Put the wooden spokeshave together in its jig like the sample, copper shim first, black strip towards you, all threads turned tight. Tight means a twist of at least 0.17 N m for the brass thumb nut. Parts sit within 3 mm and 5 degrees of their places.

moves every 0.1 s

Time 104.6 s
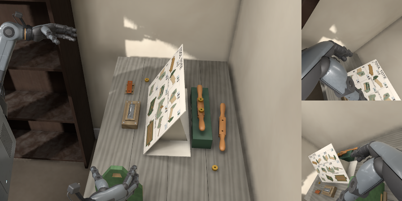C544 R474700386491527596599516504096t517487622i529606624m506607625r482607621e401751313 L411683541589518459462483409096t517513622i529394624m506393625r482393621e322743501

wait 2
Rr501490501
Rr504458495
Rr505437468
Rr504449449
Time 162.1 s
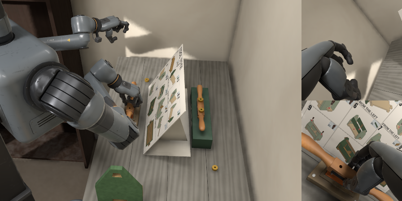C544 R481744505499600502600501494022t517526623i525564625m506564625r486543556e477692418 L465700572533587536431549446021t517480608i526428609m506456575r487460567e347680515

R500503500
R500503500
hold
hold
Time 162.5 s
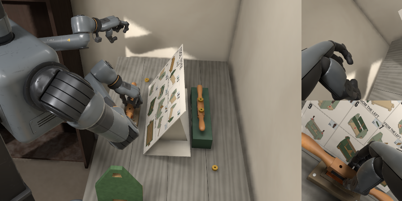C544 R481746506499600502600501494022t517526623i525564625m506564625r486543556e477692418 L465700572533587536431549446021t517480608i526428609m506456575r487460567e347680515

hold
R500506499
R499512499
R499514500
R500512500
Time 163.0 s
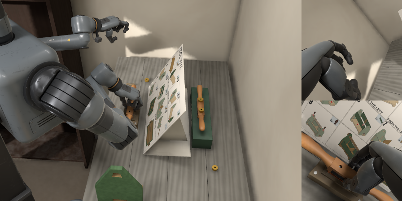C544 R480750505499600501600501494022t517526623i525564625m506564625r486543556e476693418 L465700572533587536431549446021t517480608i526428609m506456575r487460567e347680515

R500507500
hold
hold
R500500500t503524493i499487496m500489496
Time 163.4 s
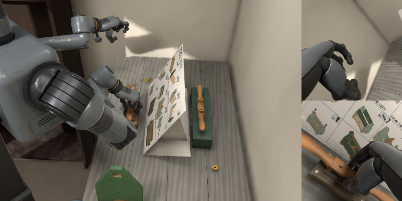C544 R480752505499600502600501494022t517526623i525564625m506564625r486543556e476693418 L465700572533587536431549446021t517480608i526428609m506456575r487460567e347680515

Rt501508498i500496499m500496499
Rt500499500i500501500m500501500
Rt500499500i500501500m500501500
Rt500499500i500502500m500502500
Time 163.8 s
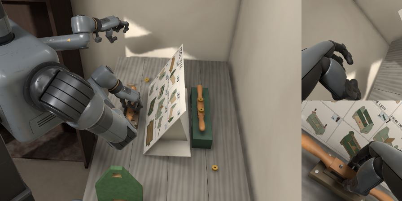C544 R481752505499600502600501494026t517523624i525566625m506566625r486543556e476693418 L465700572533587536431549446021t517480608i526428609m506456575r487460567e347680515

Rt500499500i500502500m500502500
Rt500496500i501506500m500507500r500499502
Rt500491500i501510500m500511500r500499505
Rt500493500r500499505
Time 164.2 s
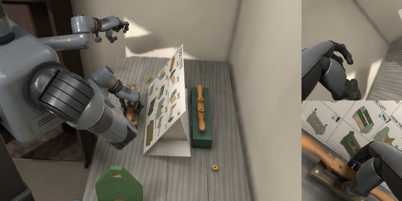C544 R480752505499600502600501494040t517518624i526574625m506575625r487542559e476693418 L465700572533587536431549446021t517480608i526428609m506456575r487460567e347680515

Rt500497500r500499505
Rr500499505
Rr500499505
R500498500
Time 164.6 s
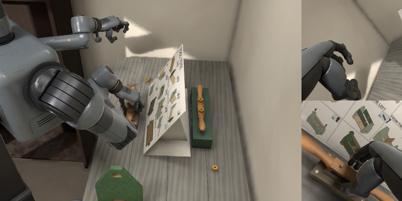C544 R480752505499600502600501494045t517516624i526577625m506578625r487541566e476693418 L465700572533587536431549446021t517480608i526428609m506456575r487460567e347680515

R500489500
R501479500
R504470501501500500500
R508464504502500499500e512494501
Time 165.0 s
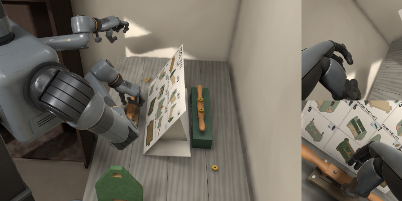C544 R481742506499600503600501495045t517516624i526577625m506578625r487541566e477693418 L465700572533587536431549446021t517480608i526428609m506456575r487460567e347680515

R516458507505499498500
R523454509507499497500
R527453509509498496500
R529453509511498495500e521490495
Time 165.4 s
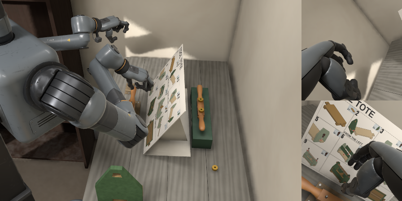C544 R492722510504599515600496497045t517516624i526577625m506578625r487541566e484689417 L465700572533587536431549446021t517480608i526428609m506456575r487460567e347680515

R529454507511498494500e523489493
R530454506512498493500e522489492
R531455505512497492500e521489490
R531455503511497491500e520488489
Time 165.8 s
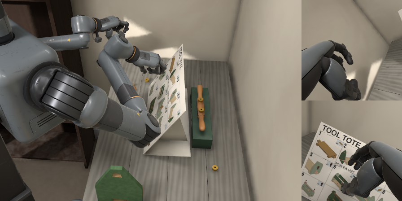C544 R505702513514594532599486499045t517516624i526577625m506578625r487541566e494685414 L465700572533587536431549446021t517480608i526428609m506456575r487460567e347680515

R532455501510497491500e520487489
R533456499509497491500e520486488
R533457496506496490500e520485488
R534457494504496490500e520483488
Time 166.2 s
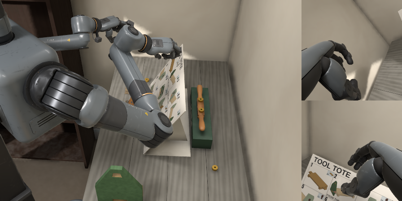C544 R519682513525587543596472502045t517516624i526577625m506578625r487541566e503678409 L465700572533587536431549446021t517480608i526428609m506456575r487460567e347680515

R535458491501496492500e520482487
R537460487498496493500e520481485
R537464481496495493500e519480479
R537469474495494493500e517481471
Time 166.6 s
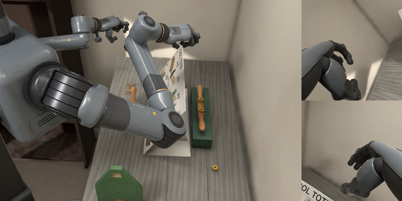C544 R535665506531585542592462510045t517516624i526577625m506578625r487541566e511670402 L465700572533587536431549446021t517480608i526428609m506456575r487460567e347680515

R536478466494494493500e514483460
R534489460493494492500e509485451
R530502455493493492500e503487443
R524515453493492493500e495489438
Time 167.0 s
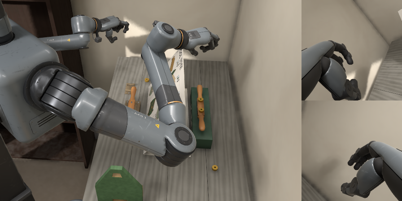C544 R549663488537586536585453523045t517516624i526577625m506578625r487541566e515663382 L465700572533587536431548446021t517480608i526428609m506456575r487460567e347680515

R518525454492492494500e490487439
R514532457492492494500e486484444
R510538460492493495500e484484450
R508541462492493496500
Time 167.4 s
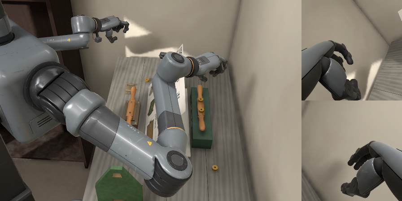C544 R555677470540586530578450539045t517516624i526577625m506578625r487541566e510657358 L465700572533587536431549446021t517480608i526428609m506456575r487460567e347680515

R506543465491492499500
R505546467490492502500
R505547470489492504500e491482479
R504548471488491506500e495481486
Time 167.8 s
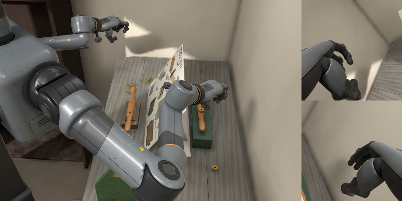C544 R557697456534592521573460556045t517516624i526577625m506578625r487541566e504650345 L465700572533587536431549446021t517480608i526428609m506456575r487460567e347680515

R503548473489491508500e498483491
R503549474489491510500
R503550475490491511500
R504550477491491511500
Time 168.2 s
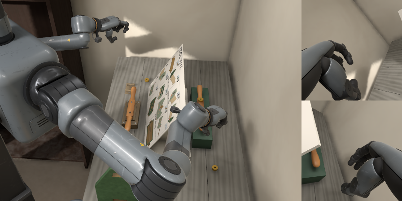C544 R558719445518598510568480570045t517516624i526577625m506578625r487541566e504645343 L465700572533587536431549446021t517480608i526428609m506456575r487460567e347680515

R504550478492491511500
R505551478493492510500
R506548479495492509500
R507543480496493507500
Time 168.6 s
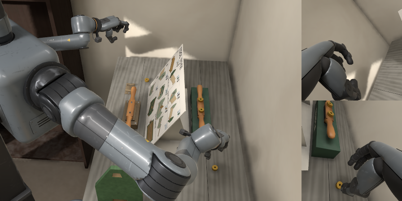C544 R560740435503600502561496579045t517516624i526577625m506578625r487541566e507646347 L465700572533587536431549446021t517480608i526428609m506456575r487460567e347680515

R508530483497494504500
R508519487498496503500
R506508492
hold
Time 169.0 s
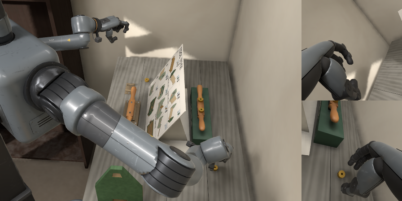C544 R563747431500600500557500582045t517516624i526577625m506578625r487541566e510646351 L466700572533587536431549446021t517480608i526428609m506456575r487460567e347680515

hold
hold
hold
R502509506t500503500i500496500m500496500
R505518510t500504499i500497499m500497499
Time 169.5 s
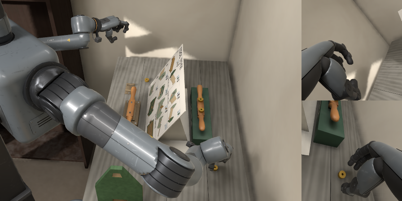C544 R563750432500600500557500582041t517518624i526575625m506576625r487541566e510648352 L465700572533587536431549446021t517480608i526428609m506456575r487460567e347680515

R505523511500499499500t500514498i499492499m500493498r500500498
R504524508t500501500i500498500m500498500r500500501
R502521504t500509499i500494499m500494499r500500499
R501516501t500495501i500502500m500501501r500500501
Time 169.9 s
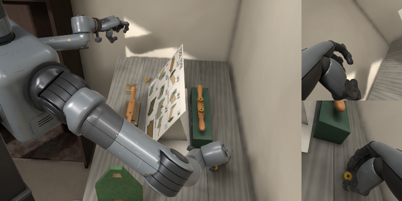C544 R565759435500600500556500583028t517526623i526569624m506570624r487541566e510657357 L466700572533587536431548446021t517480608i526428609m506456575r487460567e347680515

R500509500
hold
Rm500501500
hold
Rt500503500i500498500m500497500
R499500499501500501500t500506500i500496500m500495500
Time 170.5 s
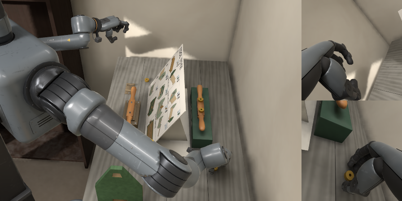C544 R565761435501600500556500583035t517521624i526572624m506572625r487541566e509659358 L465700572533587536431549446021t517480608i526428609m506456575r487460567e347680515

R499501498m500495500
R500500499500501500500t500505500i500496500m500495500
R500500500t500504500i500496500m500495500
R499500500t500504500i500496500m500495500
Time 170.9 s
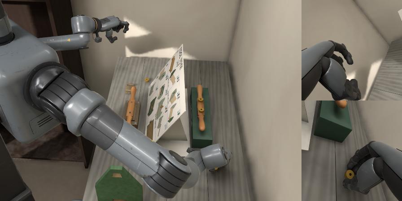C544 R565761435500600500557500582022t517527624i525567624m506566625r487541566e509659358 L465700572533587536431549446021t517480608i526428609m506456575r487460567e347680515

Rt500504500i500496500m500494500
Rt500504500i500496500m500494500
Rt499500500i500496500m500499500
Ri500496500
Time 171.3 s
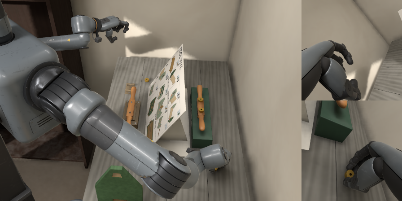C544 R565761434500600500557500582016t517529624i525563625m506561625r487541566e509659357 L465700572533587536431549446021t517480608i526428609m506456575r487460567e347680515

Rt500504499i500500499m500497499
R500497500t501510498i500499499m500494498r500500499
R500495500t502512497i500498499m500493498r500500497
R500492500i500496499
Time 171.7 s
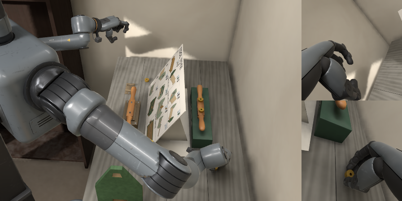C544 R565760435500600500557500582014t517531624i525563624m506561625r487541565e509658357 L465700572533587536431549446021t517480608i526428609m506456575r487460567e347680515

R500490500r500500497
R500488500m500493497r500500497
R500488500
R500490499t500509498r500500497
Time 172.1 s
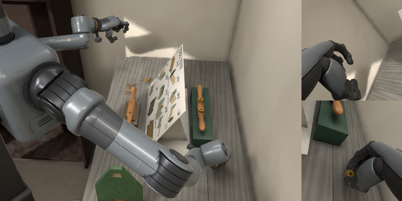C544 R565755435500600500557500582014t518531624i525563624m506560625r487541561e510655355 L465700572533587536431549446021t517480608i526428609m506456575r487460567e347680515

R501493500
R500496500t500510497i500495499r500501497
hold
Rt500511497r500501498
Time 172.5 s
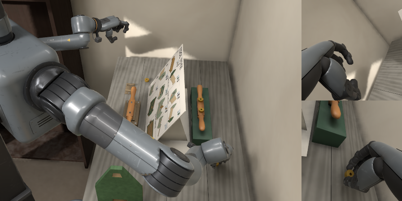C544 R565753435500600500557500582014t517531624i525563624m506560625r487541558e510653355 L465700572533587536431549446021t517480608i526428609m506456575r487460567e347680515

Rr500501498
R500499500
R500490500
R500480500e505480497
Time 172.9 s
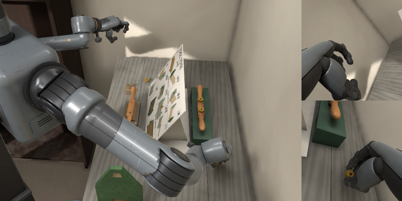C544 R565752434500600500557500582014t517531624i525562624m506560625r486542556e510652354 L466700572533587536431549446021t517480608i526428609m506456575r487460567e347680515

R500471502500498499500m500493497e506474497
R500466506501495498500t501512497
R498459513503493494500
R497455520504492490500
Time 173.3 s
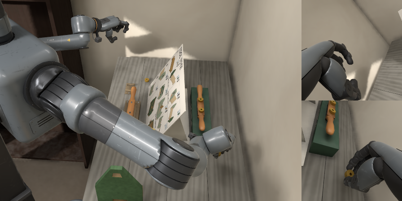C544 R565737437505600503552495585013t517531624i525562624m506560625r486542556e511641352 L465700572533587536431549446021t517480608i526428609m506456575r487460567e347680515

R495455523505491487500t501513496i500494498m500492496
R493458525506491486500
R491461525507491486500
R490462526507491485500
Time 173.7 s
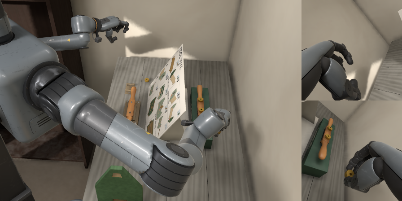C544 R562719448524596512538479590013t517531624i525562624m506560625r486542556e508640347 L465700572533587536431549446021t517480608i526428609m506456575r487460567e347680515

R488462528507490486500
R485462529507490487500
R482463531506489489500
R480464532504489492500
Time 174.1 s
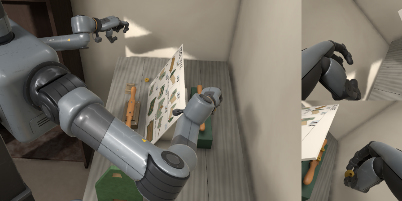C544 R556702461539588526518465592013t517531624i525562624m506560625r486542556e506643345 L465700572533587536431549446021t517480608i526428609m506456575r487460567e347680515

R477466534502488495500
R473470534500488498500
R469475534500488500500
R465480534500488500500
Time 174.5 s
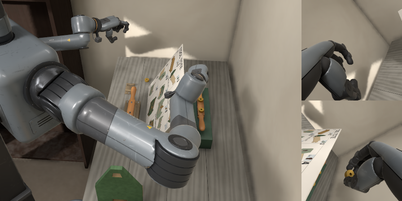C544 R545689476538586534500463593013t517531624i525562624m506560625r486542556e512636352 L465700572533587536431549446021t517480608i526428609m506456575r487460567e347680515

R461488533500488500500
R459495533500487501500
R457503531500487501500
R457510529500488500500
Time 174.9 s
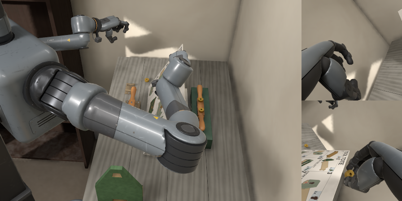C544 R527687490531586540483464592013t517531624i525562624m506560625r486542556e517638361 L465700572533587536431549446021t517480608i526428609m506456575r487460567e347680515

R458518526499489501500
R459523524499489502500e506520527
R461527523496490503500
R464531521492490504500
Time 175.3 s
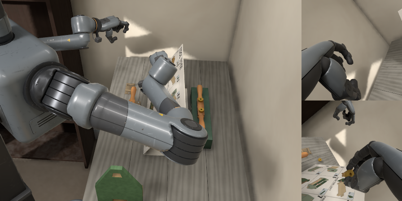C544 R509696501522588541470466589013t517531624i525562624m506560625r486542556e520647373 L465700572533587536431549446021t517480608i526428609m506456575r487460567e347680515

R466534520489490505500
R468536519486491506500
R470538518485492507500
R473540516484493506500
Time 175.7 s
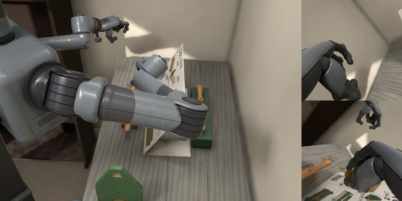C544 R495712509510596526460480590013t517531624i525562624m506560625r486542556e523646393 L465700572533587537431549446021t517480608i526428609m506456575r487460567e347680515

R475542515484493505500
R477543514485493505500
R480543512488494504500e488500550
R484541510491495503500
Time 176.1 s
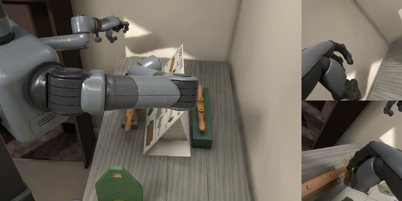C544 R485731515501600505452496588013t517531624i525562624m506560625r486542556e519645415 L465700572533587536431549446021t517480608i526428609m506456575r487460567e347680515

R491532505495496501500
R496522502
R499512499
R500503499500500500500
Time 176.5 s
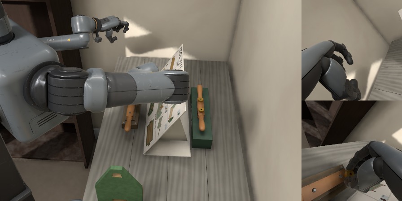C544 R482742516500600500449500586013t517531624i525562624m506560625r486542556e516649422 L465700572533587536431549446021t517480608i526428609m506456575r487460567e347680515

hold
hold
R497501498
R495502495
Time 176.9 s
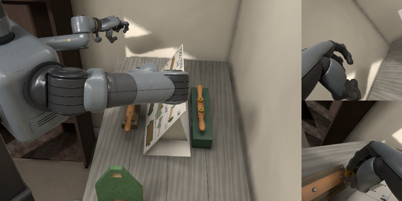C544 R482742516500600500449500586013t517531624i525562624m506560625r486542556e516649422 L465700572533587536431549446021t517480608i526428609m506456575r487460567e347680515

R495502495m500493497
R497502496
R498502498
R499502499
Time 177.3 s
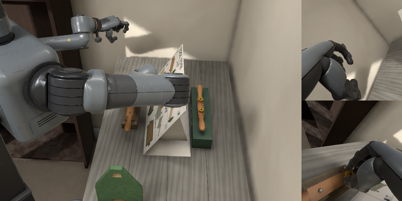C544 R480743514500600500449500586013t517531624i525562624m506560625r486542556e516650421 L465700572533587536431549446021t517480608i526428609m506456575r487460567e347680515

hold
R500501500
hold
hold
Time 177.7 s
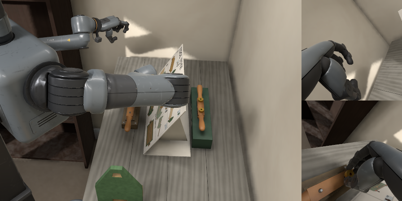C544 R480744514500600500449500586013t517531624i525562624m506560625r486542556e516651421 L465700572533587536431549446021t517480608i526428609m506456575r487460567e347680515

R500500499
R500501499500500501500
R500502499
R500502500
R500502500
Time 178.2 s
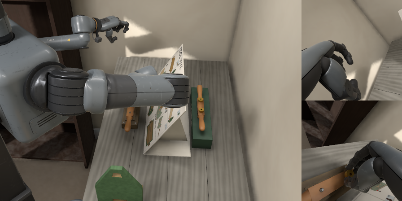C544 R480745514499600500449500586013t517531624i525562624m506560625r486542556e516651421 L465700572533587536431549446021t517480608i526428609m506456575r487460567e347680515

hold
hold
hold
R499500500500506499500
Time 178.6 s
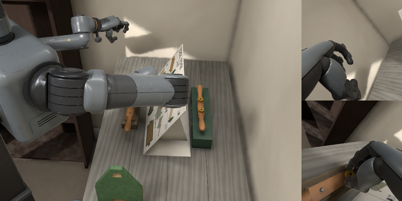C544 R480745514499600500449500586013t517531624i525562624m506560625r486542556e516651421 L465700572533587536431549446021t517480608i526428609m506456575r487460567e347680515

R499500500500513499500
R498500499500521500500
R498500500500529500500
R499500500500535499500
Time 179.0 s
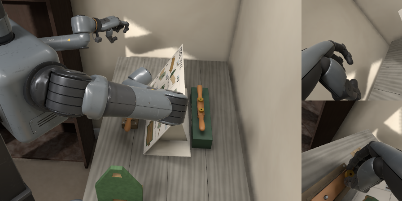C544 R480745514500600499476501597013t517531624i525562624m506560625r486542556e513663412 L466700572533587536431548446021t517480608i526428609m506456575r487460567e347680515

R499499501501539499500
R500499501501540499500
R499499501501539500500e473531498
R499499501500540500500
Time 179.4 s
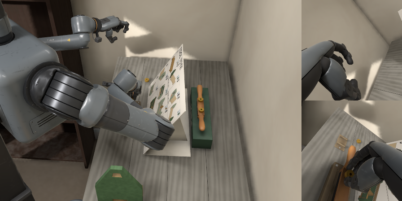C544 R480745514499600500533500595013t517531624i525562624m506560625r486542556e502680407 L465700572533587536431549446021t517480608i526428609m506456575r487460567e347680515

R499499501500537499500
R499499501500523499500
R499499500500509499500
hold
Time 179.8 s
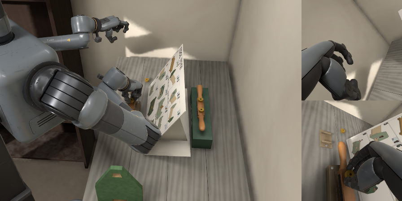C544 R480745514500600500564500577013t517531624i525562624m506560625r486542556e494686409 L465700572533587536431549446021t517480608i526428609m506456575r487460567e347680515

hold
hold
Lt500502503i500496505m500500504
Lt500510511i501486513m500495522
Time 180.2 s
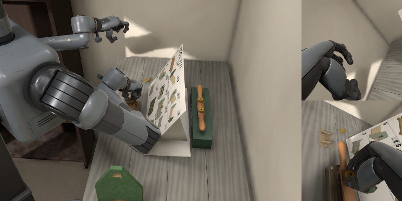C544 R480745514500600500564500577013t517531624i525562624m506560625r486542556e494686409 L466700572533587536431549446022t517480608i526427611m506457576r487460567e347680515

Lt500523515i502474515m500471543
Lt500528510i502472507m500448542
Lt500522503i502483500m500448525
Li501493498m500463506
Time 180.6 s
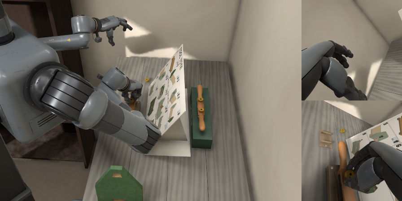C544 R480745514500600500564500577013t517531624i525562624m506560625r486542556e494686409 L466700572533587536431549446088t517508623i529396624m506411624r487460567e347680515

Lt500505499m500482500
Li500499500
Rt502510497i500496499m500495498 Lt500498501i499508502m500504500
Rt501504499i500499499m500498499 Lt500492502i499514502m500512500
